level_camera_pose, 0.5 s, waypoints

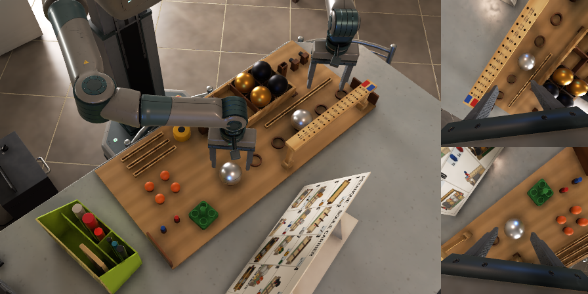R 29 1170 664, 0 100 0, -100 0 8, 90. L 331 1109 918, 0 100 0, -100 0 9, 90. Base. Camera 2181, 0 85 53, 100 0 0
R507792416500600500400500508090 L583777480500600500400500509090 B500500500

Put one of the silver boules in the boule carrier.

R507806416
